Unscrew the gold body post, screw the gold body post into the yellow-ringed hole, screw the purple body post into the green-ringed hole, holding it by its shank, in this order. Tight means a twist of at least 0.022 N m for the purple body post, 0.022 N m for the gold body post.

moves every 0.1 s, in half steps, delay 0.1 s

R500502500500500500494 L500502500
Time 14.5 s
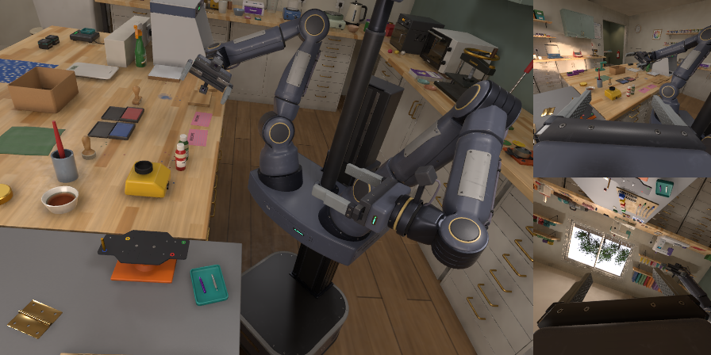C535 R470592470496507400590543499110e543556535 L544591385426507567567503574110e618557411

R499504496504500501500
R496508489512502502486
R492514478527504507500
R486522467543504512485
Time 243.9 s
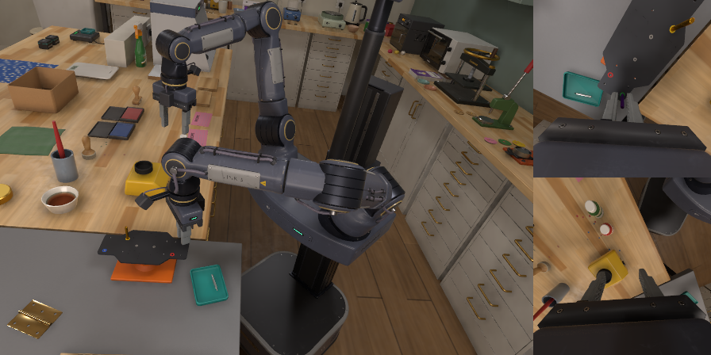C535 R450626472500600500592500460060e504555528 L471657397500600500447500585015e548593382

L502500502500446500500
L502500500500416500500
L500502500500396500500
L502502502500386500500e500486512
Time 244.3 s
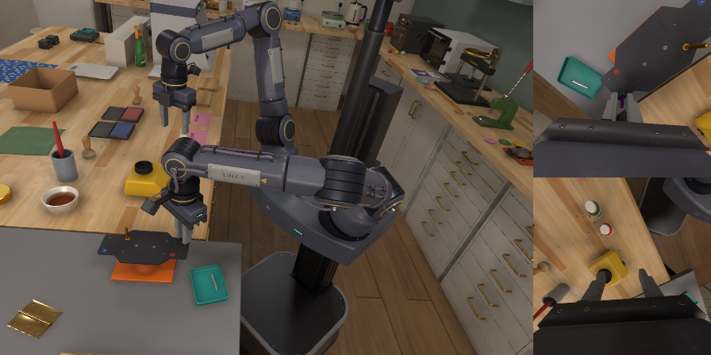C535 R450626473500600500592500460060e504555528 L471657397500600500426500567015e548591384

L502500500500380500500
L502500500500380500500
L502500500500382500500
L502502500500384500500
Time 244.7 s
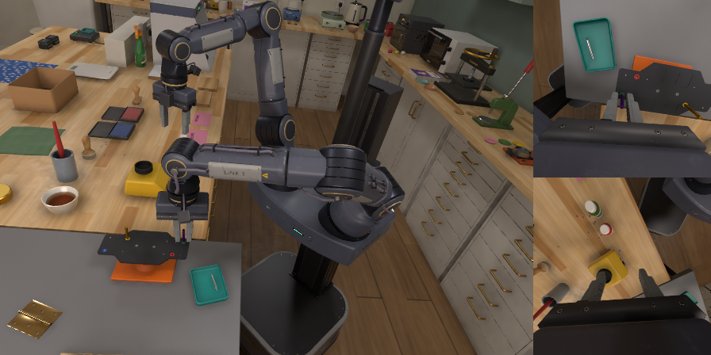C535 R450626472500600500592500460060e504555528 L471657397500600500403500476015e548587387

L502500500500382500500e499484516
L502502502500380500500
L502502500498384500500
L502500500498380500500
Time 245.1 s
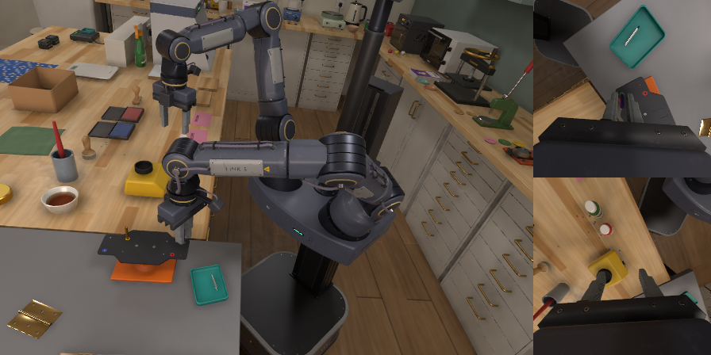C535 R450626472500600500592500460060e504555528 L471657397500600500457500410015e547584391

L502500500500382500500
L502500500500382500500e499488518
L502500500500382500500
L502502500500382500500
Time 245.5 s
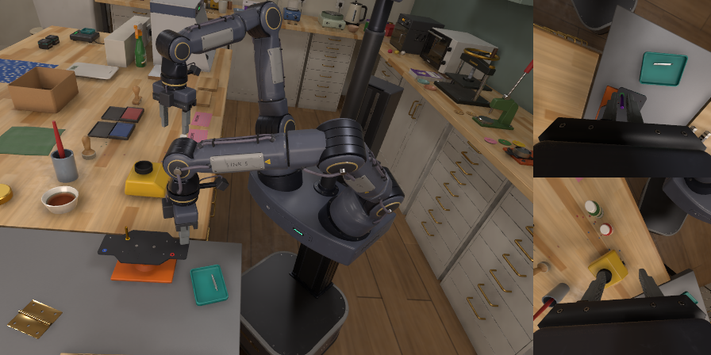C535 R450626473500600500592500460060e504555528 L471657397500600500543500410015e547580396

L502502502500384502500
L502500500500382502500
L502500500500382500500
L500500500500380500500
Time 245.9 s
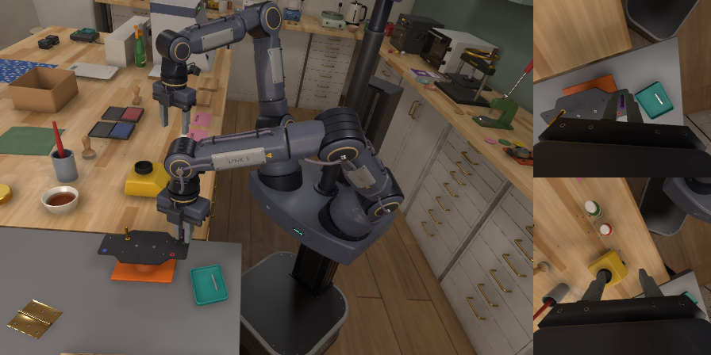C535 R450626473500600500592500460060e504555528 L471657397500600500597500476015e546577402

L500502502500382500500
L502502500500382500500e496492522
L502502500500382500500
L504500501500384500500
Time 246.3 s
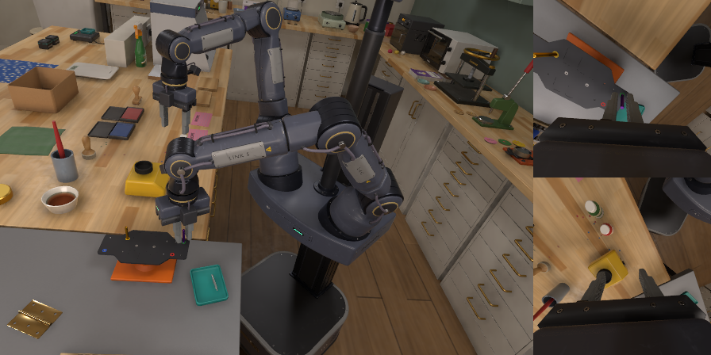C535 R450626473500600500592500460060e504555528 L471657397500600500579500562015e544575408

L502500502500386500500
L502502500500406500500
L502502500498434500485
L502500500498464500500
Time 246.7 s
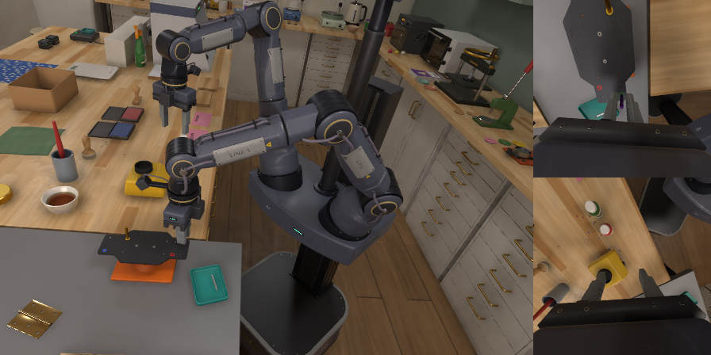C535 R450626473500600500592500460060e504555528 L471657397500600501517499599015e543573413

L502500500500488500500
hold
hold
hold
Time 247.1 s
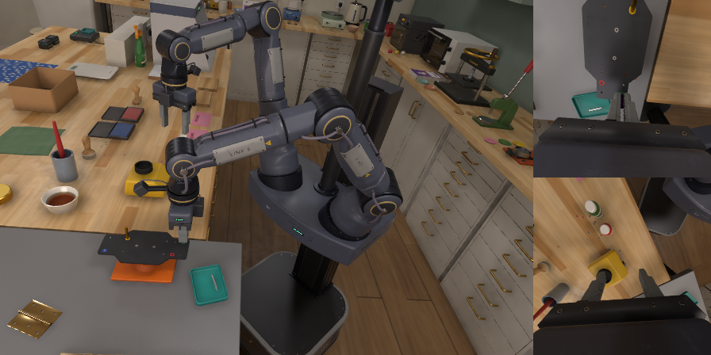C535 R450626473500600500592500460060e504555528 L471657397500600500493500600005e543573415

L502502500500504502500
L502502500500526500500
L502502500500552500500
L502502500500580500500
L502502500500604500500
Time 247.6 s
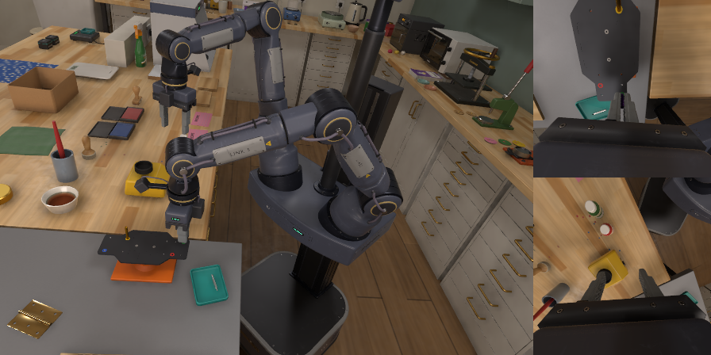C535 R450626473500600500592500460060e504555528 L471657397500600500514500599005e543573414

L502502500500616500500
L502502500502616500500
L502502500502618500500
L502502502500618500500
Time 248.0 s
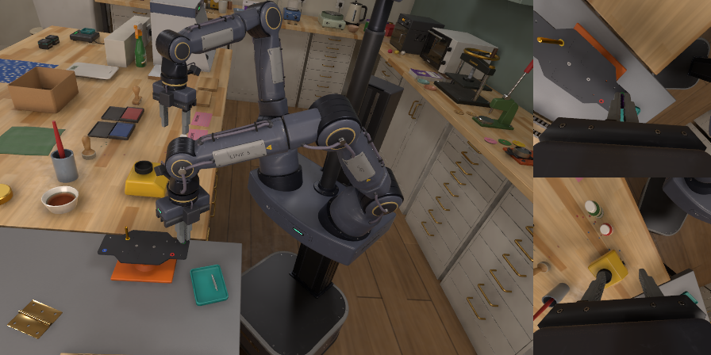C535 R450626473500600500592500460060e504555528 L471657397500600500582500557005e545574408

L502502502500620500500
L502502502500618500500
L502502500502618500500
L502502500500618500500e506516469
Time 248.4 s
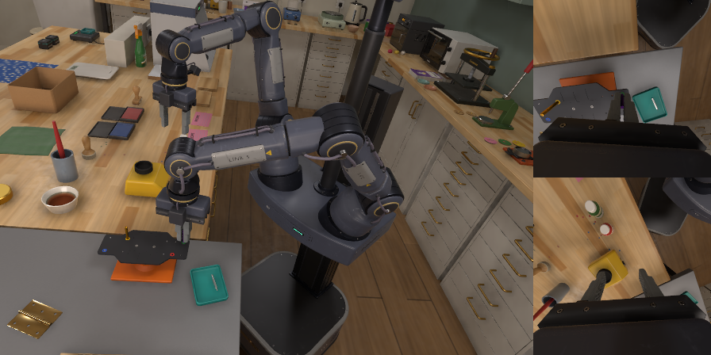C535 R450626473500600500592500460060e504555528 L471657397500600500598500483005e546576402

L502502502500620500500
L502502502500618500500
L502502502500616498500
L502502500500616500500
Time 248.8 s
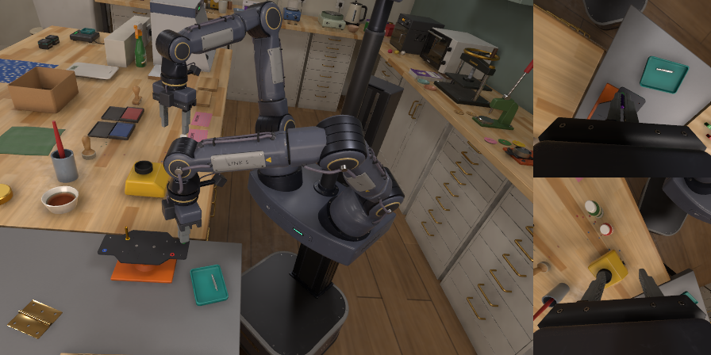C535 R450626472500600500592500460060e504555528 L471657397500600500538500407005e547579396

L502502500502620500500
L502502500500620500500
L502502502500620500500e500522476
L502502502500618500500
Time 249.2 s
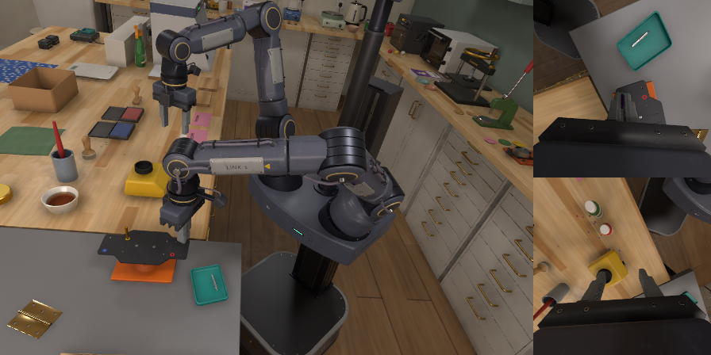C535 R450626473500600500592500460060e504555528 L471657397500600500452500412005e547583392

L502502502500618500500
L502502502500618500500
L502502500500616500500
L502502500500618500500e500522478
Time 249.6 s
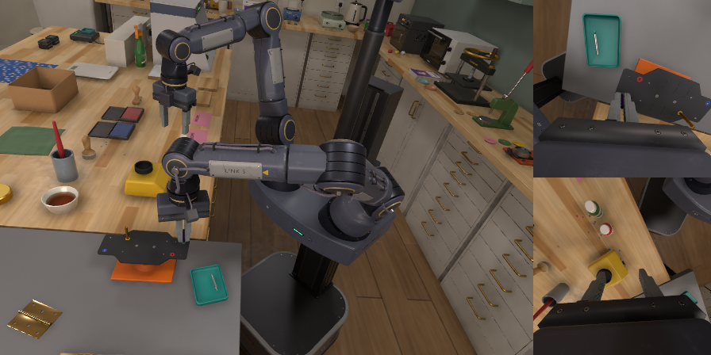C535 R450626472500600500592500460060e504555528 L471657397500600500402500481005e548587388

L502502500500618500500
L502502500502616500500
L502502502502594500500
L502502502500568500510
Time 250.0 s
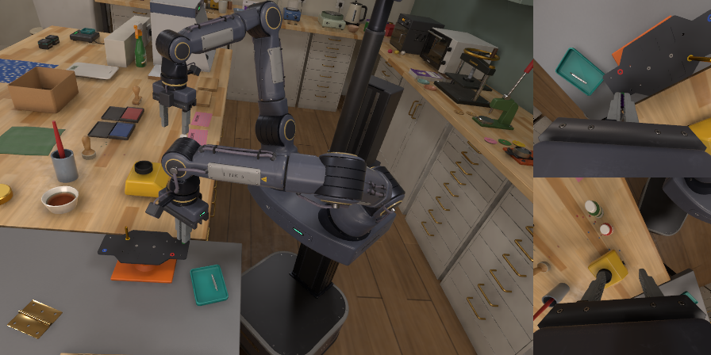C535 R450626473500600500592500460060e504555528 L471657397500600500423500563005e548591383

L502502502500536500500
hold
hold
L502500500500500502500
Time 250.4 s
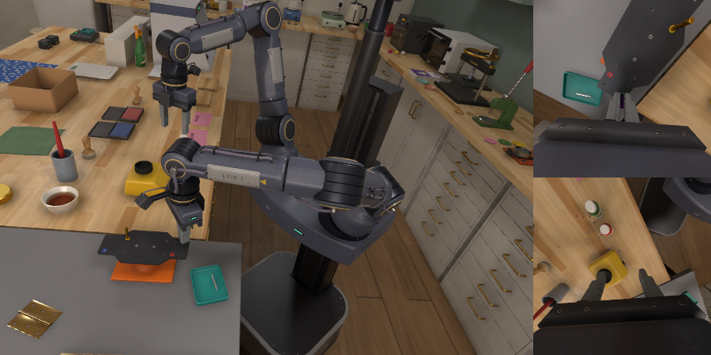C535 R450626472500600500592500460060e504555528 L471657397500600500447500585014e547592383

hold
hold
hold
L502502500500474500500
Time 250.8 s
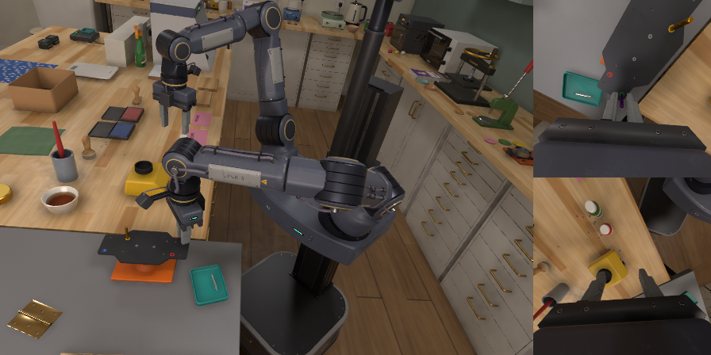C535 R450626473500600500592500460060e504555528 L471657397500600500447500585015e548592382

L502502500500446500500
L502500500500416500500e499492508
L502500500500394500500
L500500500500384500500
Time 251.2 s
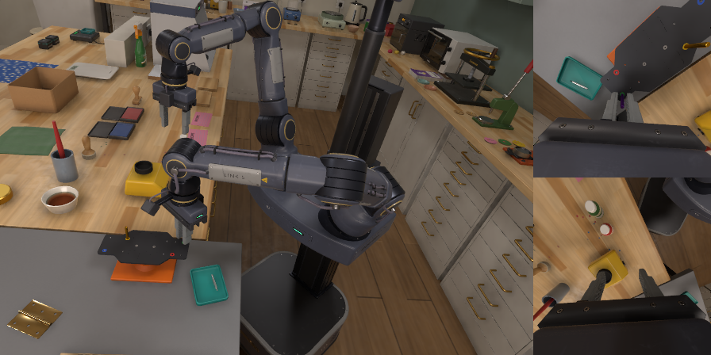C535 R450626473500600500592500460060e504555528 L471657397500600500420500560015e548591384

L500500502500384500500
L502502502500384500500
L502502500500382500500
L502500500500382500500e499486514
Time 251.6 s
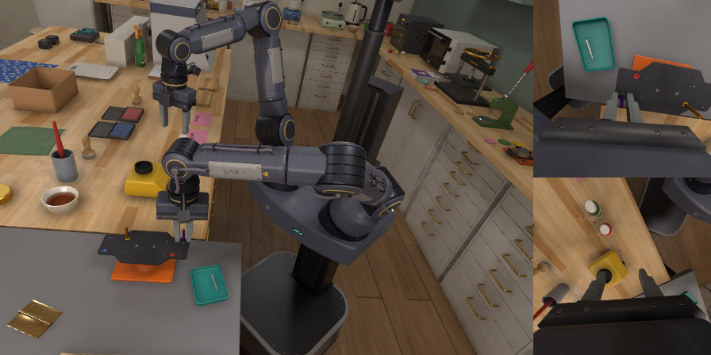C535 R450626473500600500592500460060e504555528 L471657397500600500403500476015e548587388

L502500500500380500500
L502502502500384500500
L502500500500382500500
L502500500500382500500
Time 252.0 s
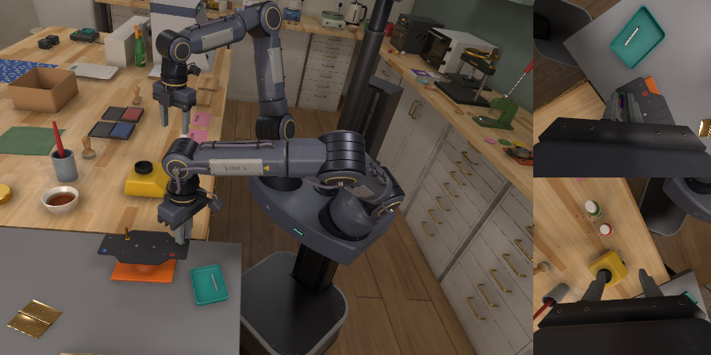C535 R450626473500600500592500460060e504555528 L471657397500600500457500410015e547583392

L502500500500384500500
L502502500500382500500
L502502500500380500500e498488520
L502500500500380500500
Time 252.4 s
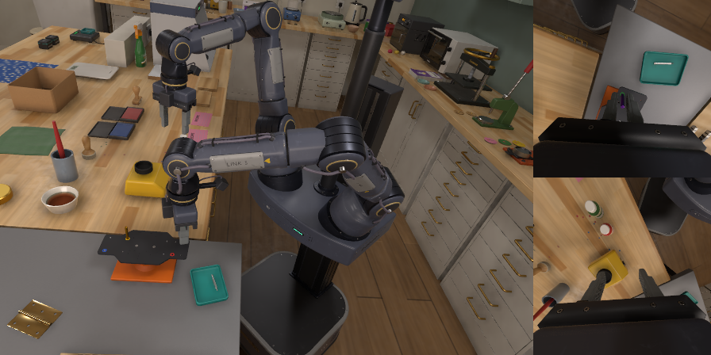C535 R450626473500600500592500460060e504555528 L471657397500600500543500410015e546579397

L502500500500382500500
L502500502500384502500
L502502500500384500500
L502502500500382500500
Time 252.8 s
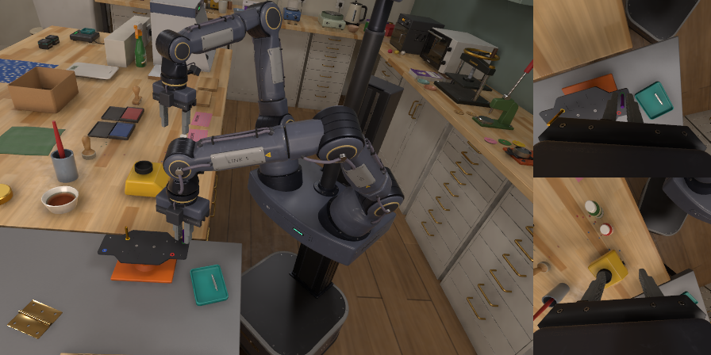C535 R450626473500600500592500460060e504555528 L471657397500600500594500467015e546576402

L502502500500384500500e496492524
L502500502500384500500
L502500500500384500500
L502502502500380500500
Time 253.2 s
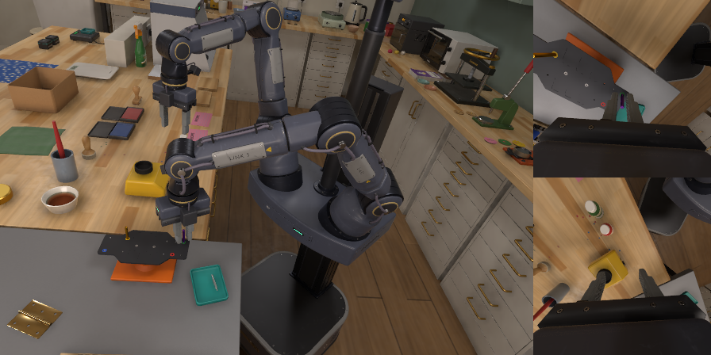C535 R450626472500600500592500460060e504555528 L471657397500600500580500561015e544575408

L504502501500384500500
L502500500498406500500
L502500500498432500485
L502502500500464500500
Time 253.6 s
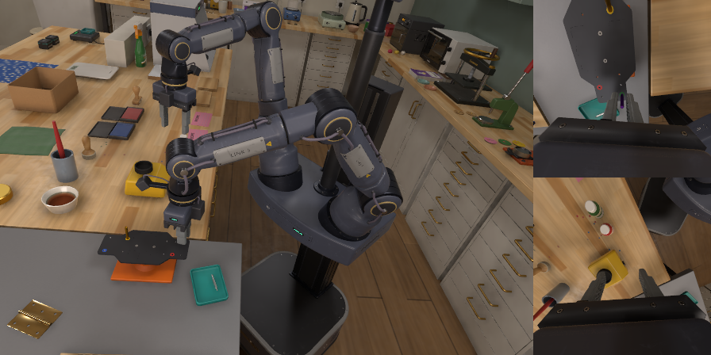C535 R450626473500600500592500460060e504555528 L471657397500600500517500599015e543573415

L502502500
hold
hold
hold
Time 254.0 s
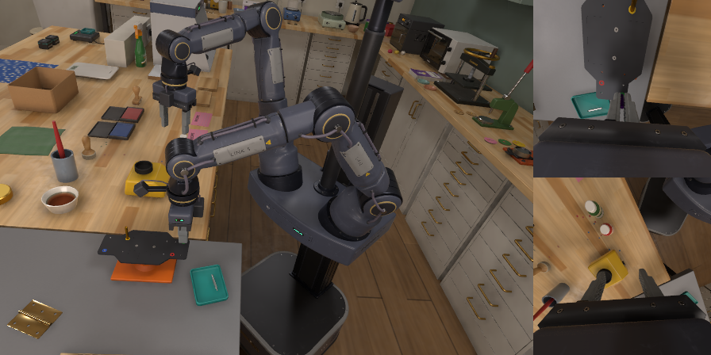C535 R450626473500600500592500460060e504555528 L471657397500600500494500600005e542573416

L502500500500504500500
L502500500500524500500
L502500500500552502500
L502500500500584502500
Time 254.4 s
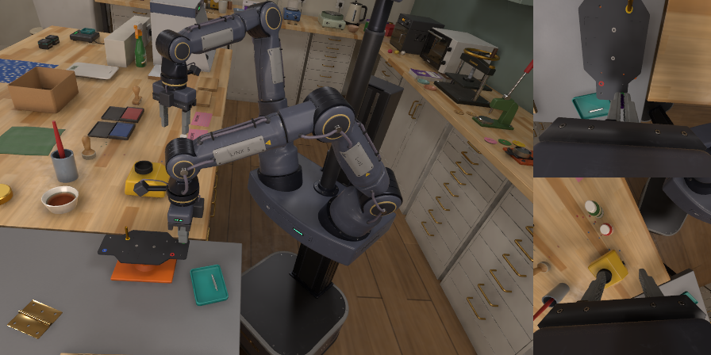C535 R450626473500600500592500460060e504555528 L471657397501600500501500600005e542573416

L502500500500604500500
L502500500500614500500
L502500500500618500500
L502500500500616500500
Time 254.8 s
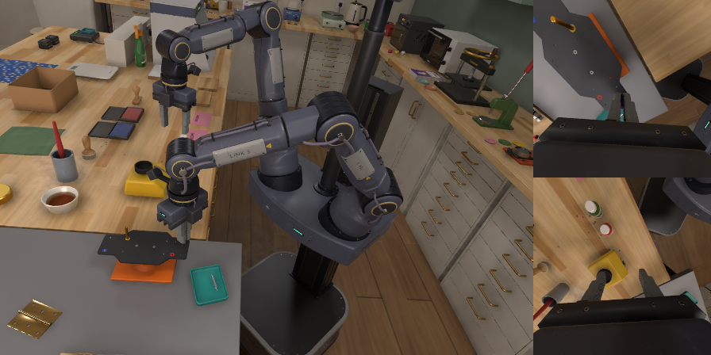C535 R450626473500600500592500460060e504555528 L471657397500600500568500573005e544574411

L502500502500618500500
L502500502500616500500
L502500502500620498500
L502500500502618498500e504516466
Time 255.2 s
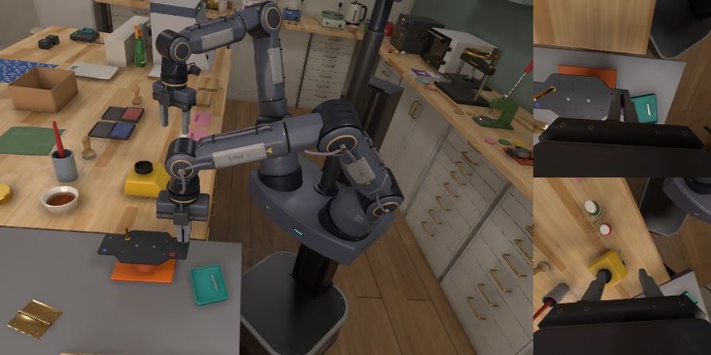C535 R450626472500600500592500460060e504555528 L471657397500600499600500494005e545575405

L502500500502618500500
L502500500500618500500
L502500500500618500500
L502500500500616500500
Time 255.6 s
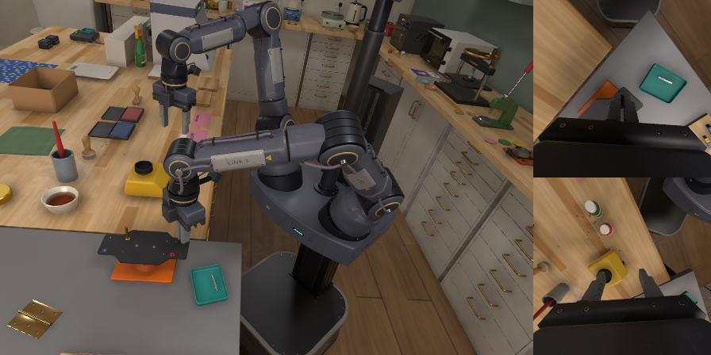C535 R450626473500600500592500460060e504555528 L471657397500600500557500418005e546578399

L502500500500620500500
L502500500500620500500e503520472
L502500500500616500500
L502500500500616500500
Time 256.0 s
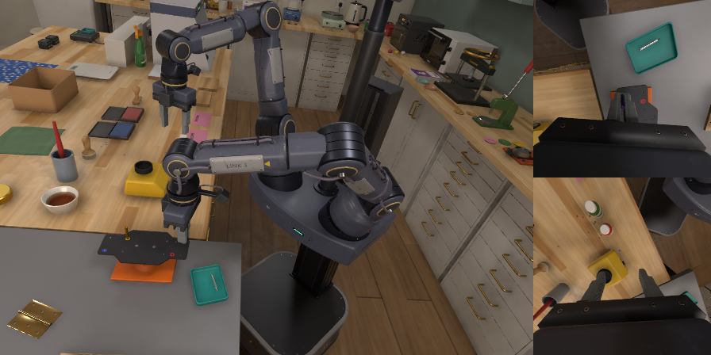C535 R450626473500600500592500460060e504555528 L471658397500600500472500404005e547582393

L502500500500620500500
L502500500500620500500
L502500500500620500500
L502500500500620500500
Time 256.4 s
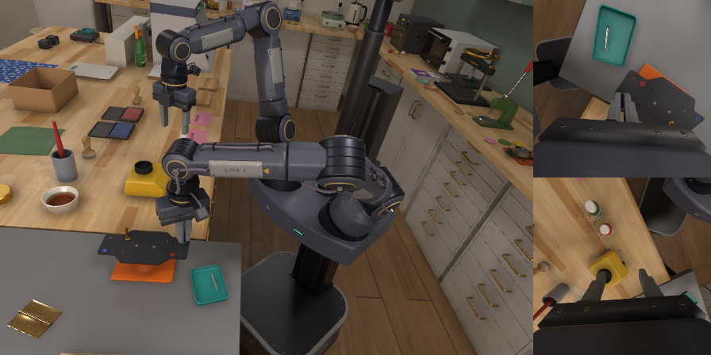C535 R450626473500600500592500460060e504555528 L471658397500600500409500460005e547586389

L502500500500616502500e502522478
L502500500500618502500
L502500500500616500500
L502500500500596500500
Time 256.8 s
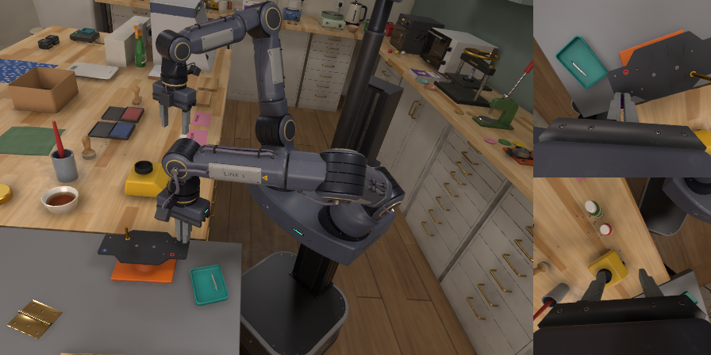C535 R450626472500600500592500460060e504555528 L471658397500600500411500545005e548590385

L502500500500568500510
L502500500500536500500
hold
hold
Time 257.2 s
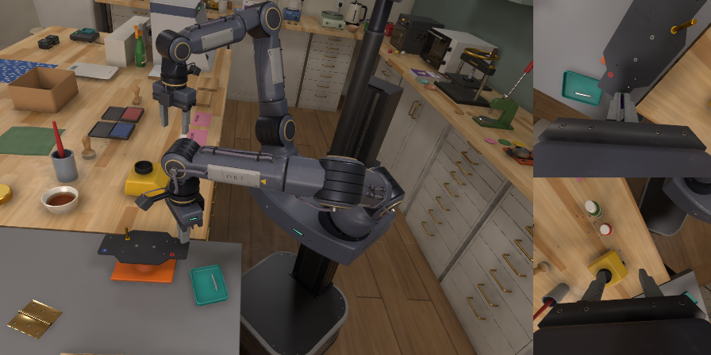C535 R450626473500600500592500460060e504555528 L471658397500600500446500584005e547592383

hold
hold
hold
hold
L502502502500476500500
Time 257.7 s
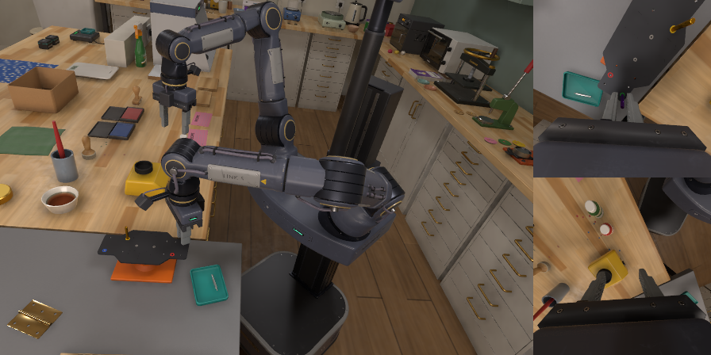C535 R450626472500600500592500460060e504555528 L471657397500600500447500585015e548592383

L502502502500448500500
L502500502500418500500e501488508
L502500500500394500500
L502500500498384500500
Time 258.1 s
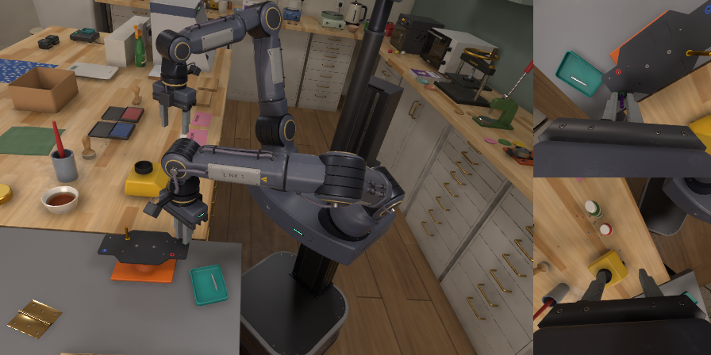C535 R450626472500600500592500460060e504555528 L471657397500600501414500552015e548590384

L502500500498380500500
L502500502500382502500e501484514
L502500500500382502500
L502502500500384500500
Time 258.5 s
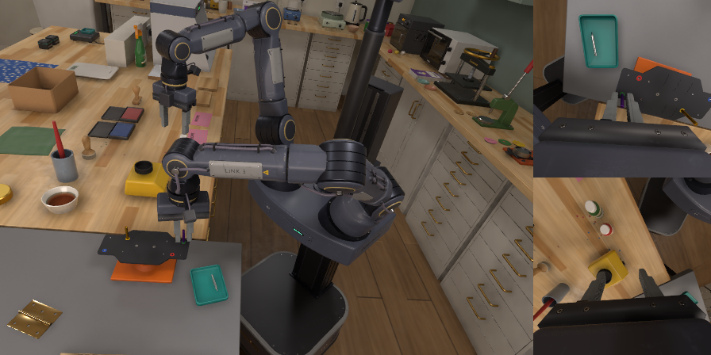C535 R450626473500600500592500460060e504555528 L471657397500600500406500466015e548586388

L500502500500382500500
L502500500500384500500
L502500500500382500500
L502500500500384500500
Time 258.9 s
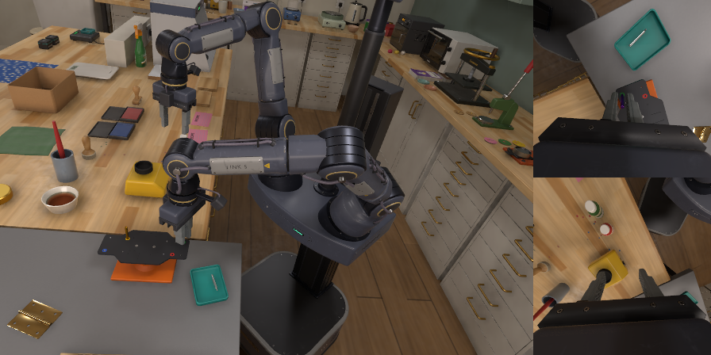C535 R450626472500600500592500460060e504555528 L471658397500600500458500409015e547582393

L502500500500384500500e497488518
L502500502500380500500
L502502500500382500500
L502500500500382500500
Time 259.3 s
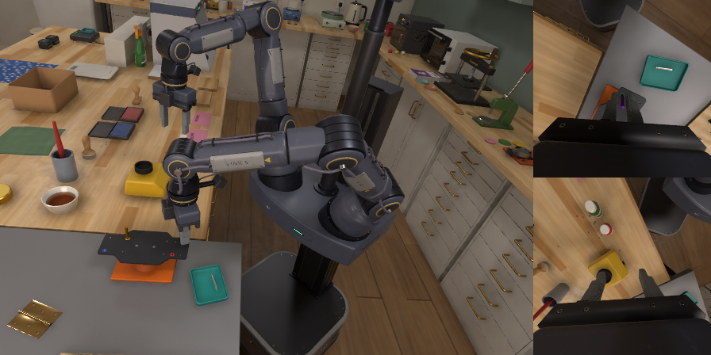C535 R450626472500600500592500460060e504555528 L471658397500600500553500415015e546579397

L502500500500382502500
L502502502500382502500
L502502502500384500500
L502500500500380500500e494492523
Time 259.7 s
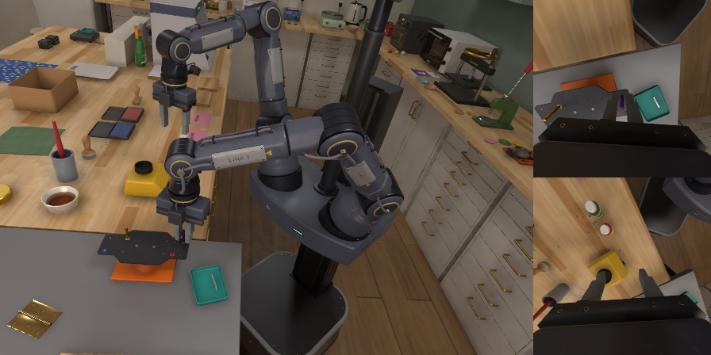C535 R450626473500600500592500460060e504555528 L471658397500600500599500488015e546576403

L502500500500384500500
L502502500500380500500
L502502502500382500500
L502502500500380500500
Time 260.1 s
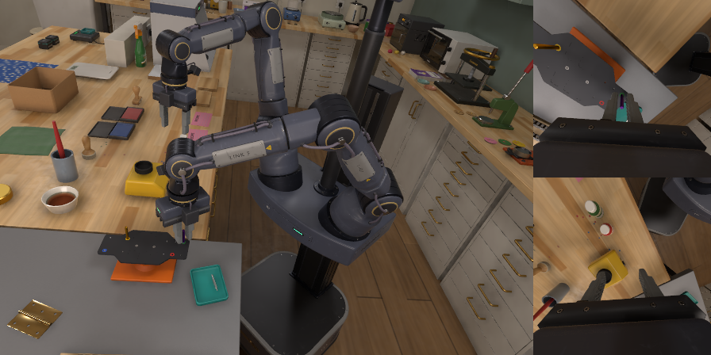C535 R450626473500600500592500460060e504555528 L471657397500600500572500569015e544574409

L502500500500386500500
L502500500500408500500
L502500500500434500485
L502502500500464500500
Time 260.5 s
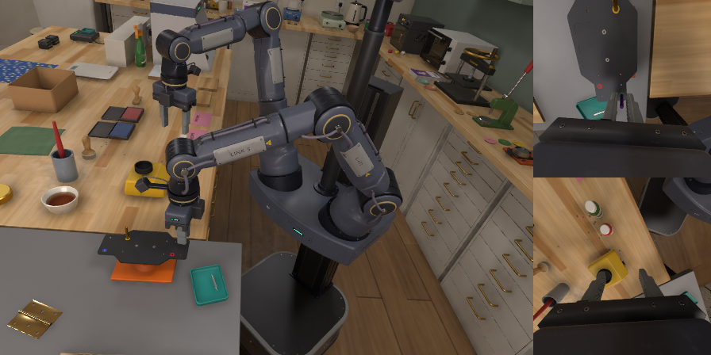C535 R450626473500600500592500460060e504555528 L471657397500600501504499600015e542573416

hold
hold
hold
hold
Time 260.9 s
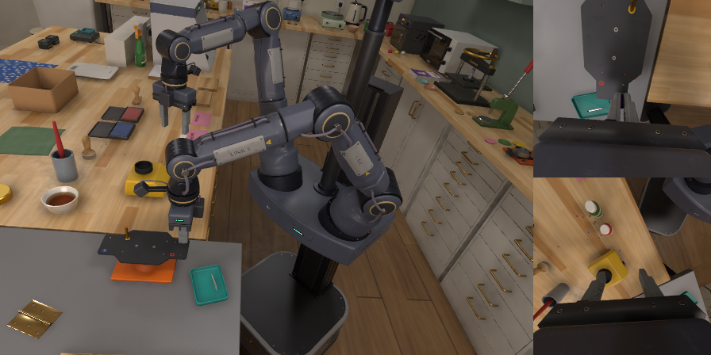C535 R450626473500600500592500460060e504555528 L471658397500600500494500600005e542573417

L502500502500504500500
L502500502500524500500
L502500502500550500500e506502481
L502500502500582502500
L502500500502606500500
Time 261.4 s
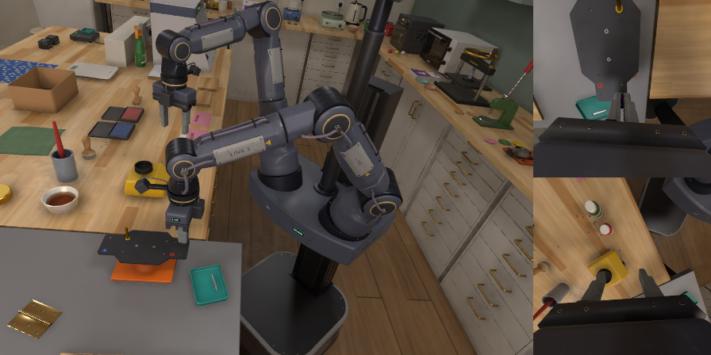C535 R450626473500600500592500460060e504555528 L471658397501600500513500599005e542573415

L502500502502616500500
L502500502500616500500
L502500502500618500500
L502500502502616500500
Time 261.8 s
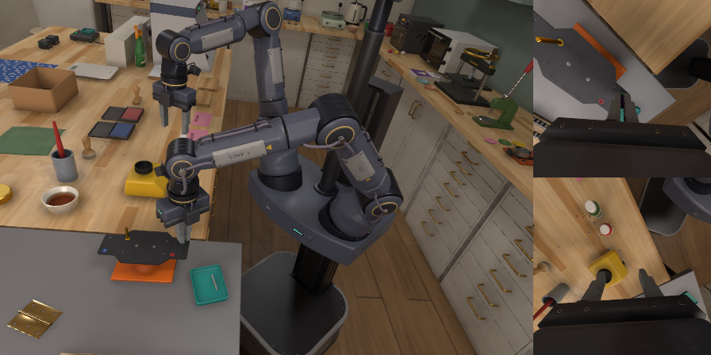C535 R450626472500600500592500460060e504555528 L471658397500600499583500556005e544574409

L502500502502618500500
L502500502500620500500e506514467
L502500502500616500500
L502500502502620500500
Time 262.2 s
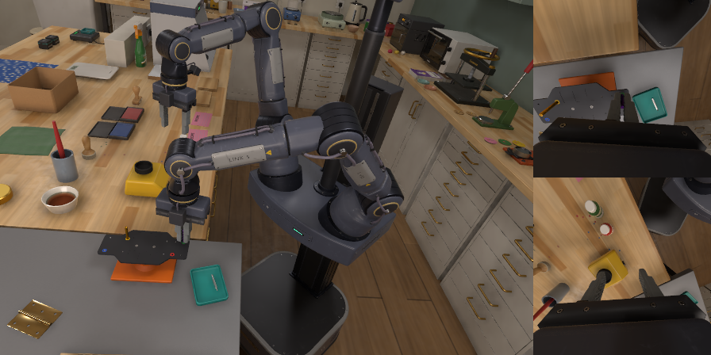C535 R450626473500600500592500460060e504555528 L471658397500600499596500472005e546576403

L502500502502620500500
L502500502500618500500
L502500502500618500500
L502500502500620500500
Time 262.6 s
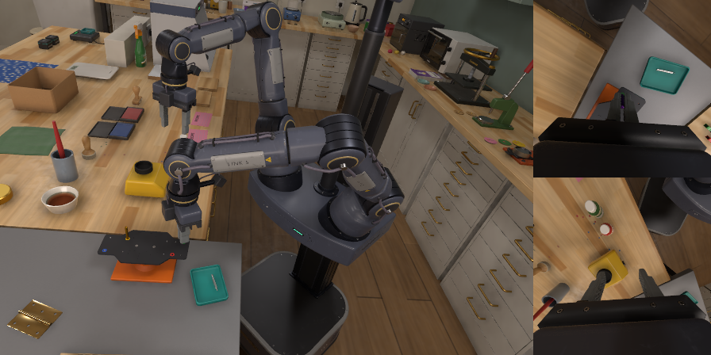C535 R450626472500600500592500460060e504555528 L471658397500600500539500408005e547579397

L502500502500620500500
L502500502500620500500e503520472
L502500500500620500500
L502500500500616500500
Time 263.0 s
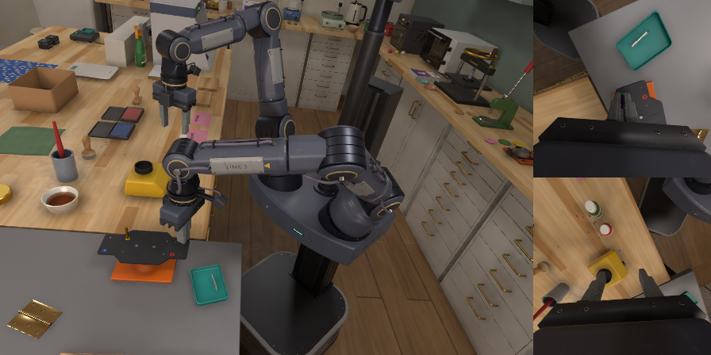C535 R450626472500600500592500460060e504555528 L471658397500600500452500412005e547583392

L502500500500618500500
L502500500500618500500
L502500500500618500500
L502500500500616500500
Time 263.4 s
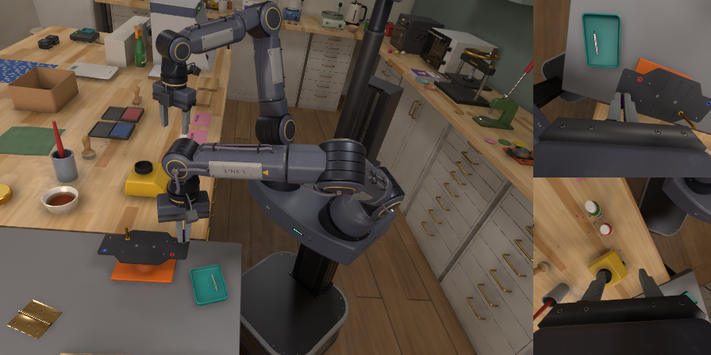C535 R450626473500600500592500460060e504555528 L471658397500600500402500482005e548587388

L502500500500616500500e500522480
L502500500500616500500
L502500500500592500500
L502500500500568500510
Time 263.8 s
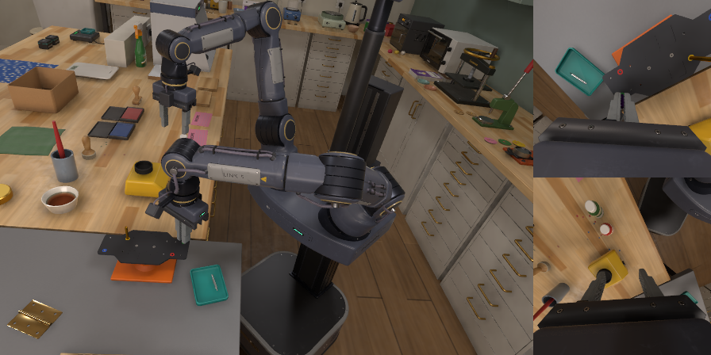C535 R450626472500600500592500460060e504555528 L471658397500600500423501564005e547591384

L502500502500536500500
L502500502500512502500
hold
hold
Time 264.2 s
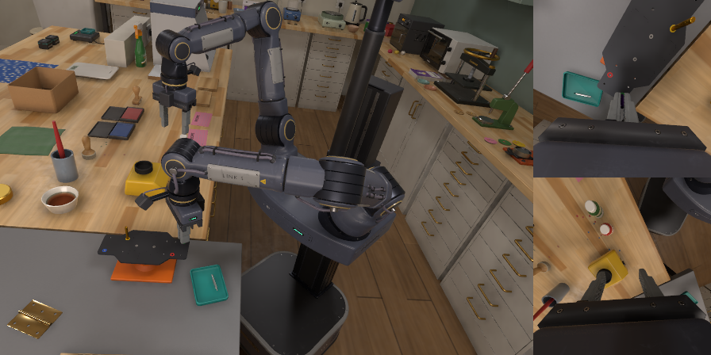C535 R450626472500600500592500460060e504555528 L471658397500600500447500585009e548592383

L502502500
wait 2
L502502500500476500500
L502502500500446500500
L502500500500416500500
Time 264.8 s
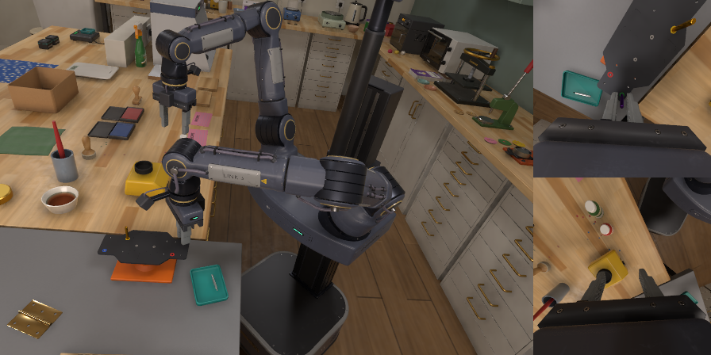C535 R450626473500600500592500460060e504555528 L471658397500600500441500581015e548592383

L500500500500394500500e500490510
L500500500500386500500
L502502500500382500500
L502500502500380500500
